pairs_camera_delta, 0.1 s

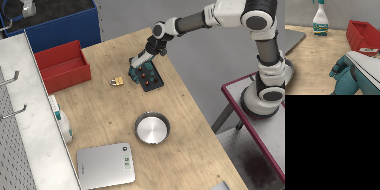R 1 -67 1436, 14 78 60, -99 12 7, 47, tips 15 10 125, 21 71 126, 4 73 125, -12 72 122. Camera 1300, 3 -51 -86

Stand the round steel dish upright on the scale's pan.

position x=-5 y=+26 z=-18 rotation rx=-4.8 ry=+7.1 rz=+3.8 grip=-14 thumb thumb_x=+0 thumb_y=+10 thumb_z=+0 index index_x=+0 index_y=-5 index_z=+0 middle middle_x=+0 middle_y=-5 middle_z=+0 ring ring_x=+0 ring_y=-5 ring_z=+0
